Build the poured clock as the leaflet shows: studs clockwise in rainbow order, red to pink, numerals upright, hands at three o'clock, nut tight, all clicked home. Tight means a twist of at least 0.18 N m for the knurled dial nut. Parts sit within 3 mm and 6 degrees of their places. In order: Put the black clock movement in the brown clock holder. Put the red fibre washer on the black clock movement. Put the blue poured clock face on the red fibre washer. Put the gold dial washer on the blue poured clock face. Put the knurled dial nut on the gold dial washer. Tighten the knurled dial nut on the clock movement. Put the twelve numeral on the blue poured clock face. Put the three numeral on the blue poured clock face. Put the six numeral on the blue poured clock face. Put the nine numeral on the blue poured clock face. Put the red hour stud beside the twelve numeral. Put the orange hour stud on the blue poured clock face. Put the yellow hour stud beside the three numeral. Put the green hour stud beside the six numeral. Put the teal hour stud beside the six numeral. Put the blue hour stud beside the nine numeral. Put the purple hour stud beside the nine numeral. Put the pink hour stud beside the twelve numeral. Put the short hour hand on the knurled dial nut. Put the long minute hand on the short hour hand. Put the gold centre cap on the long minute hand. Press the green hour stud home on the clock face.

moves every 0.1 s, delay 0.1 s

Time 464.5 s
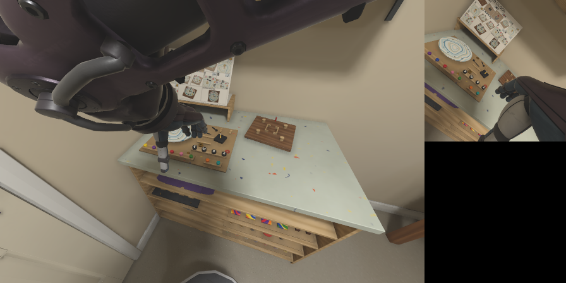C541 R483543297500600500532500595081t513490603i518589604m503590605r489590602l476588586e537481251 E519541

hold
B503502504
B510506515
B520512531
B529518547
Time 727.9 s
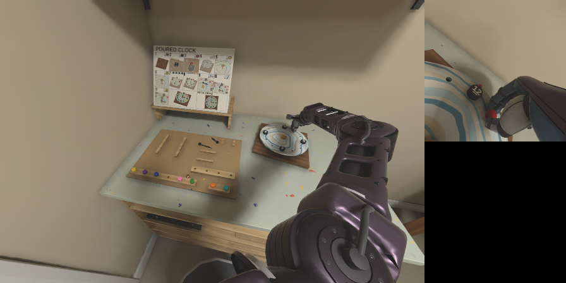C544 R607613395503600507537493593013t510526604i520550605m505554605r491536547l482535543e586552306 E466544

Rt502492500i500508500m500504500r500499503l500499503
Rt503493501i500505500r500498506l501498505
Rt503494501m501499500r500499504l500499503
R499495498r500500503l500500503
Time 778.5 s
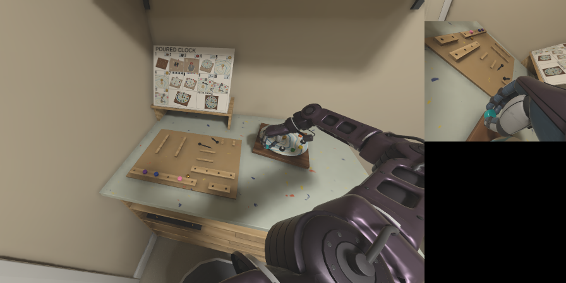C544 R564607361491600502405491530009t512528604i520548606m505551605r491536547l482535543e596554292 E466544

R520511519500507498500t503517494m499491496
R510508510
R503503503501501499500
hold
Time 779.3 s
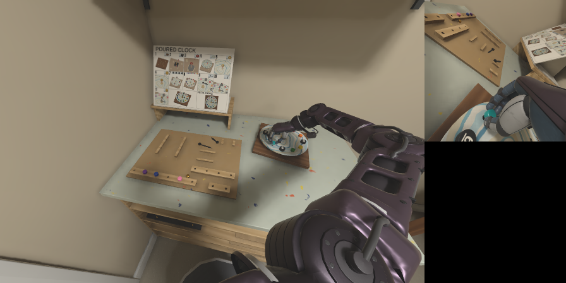C544 R571610368493600503408492537009t512528604i520548606m504550605r491536547l482535543e594553296 E466544

R497503499t504525490m500488494
R498502499i497487495
hold
hold
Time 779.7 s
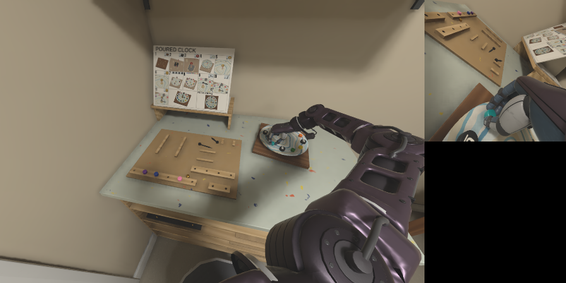C544 R571611368493600503408493537008t513528604i521548606m504550605r491536547l482535543e594553296 E466544

hold
R499501500
R499502500500500501500
R499504500
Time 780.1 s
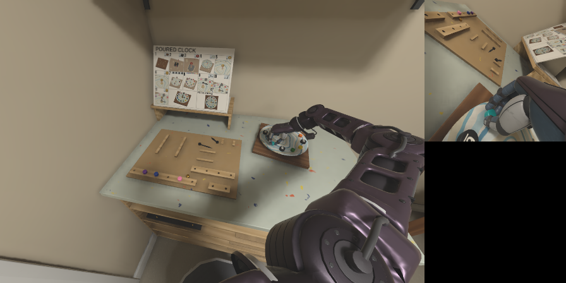C544 R571612368493600503408492538008t513528604i521547606m504550605r491536547l482535543e594553297 E466544

R499505500
R499507500
R499508500
R499510500t502524489
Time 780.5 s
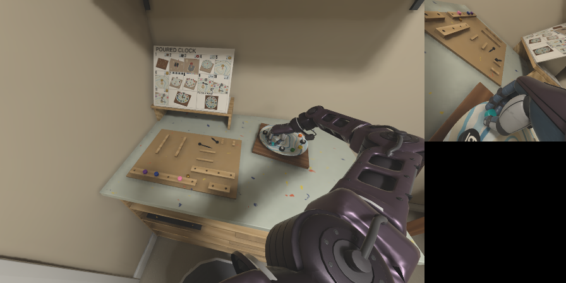C544 R571613369492600503408492537008t513528604i521547606m504550605r491536547l482535543e593553298 E466544

R499511500
R499510500
R499500500
hold
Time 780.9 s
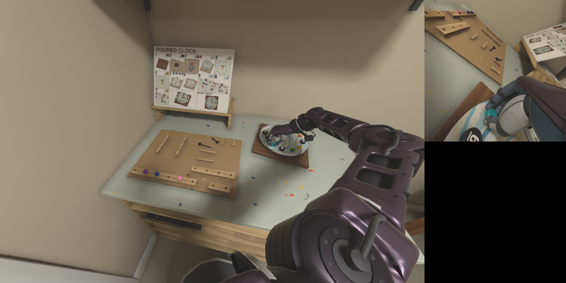C544 R571613369493600503408492538008t513529604i521547606m504550605r491536547l482535543e593553299 E466544

hold
Rm501489495
hold
hold
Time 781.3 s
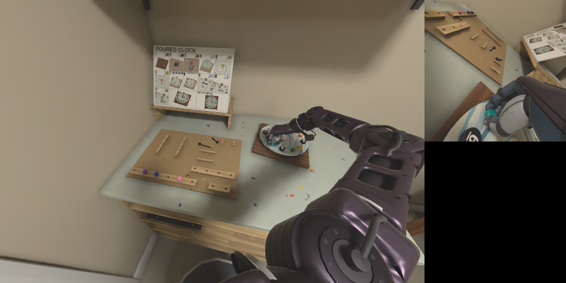C544 R571613368492600503408492538008t513528604i521547606m505550605r491536547l482535543e593553298 E466544

Rt501513496i498494498m499494498
Rt500501500i499500500m499500500
Rt500498500i500502500m499502500
Rt500496500i500504500m499504500
Rt500492499i501511499m500508499r500500501l500500501
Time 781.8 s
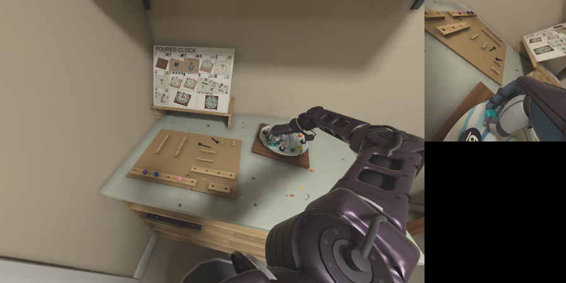C544 R571613368492600503408492537012t513526604i521549606m505552605r491536547l482535543e593553298 E466544

Rt500491500i501511499m500508500r500499504l501497503
Rt500491500i499507499m501504500r500499503l500499503
Rt500493501i498502500r500499505l500498505
R499497499t500494501i498499500m501499500r500499504
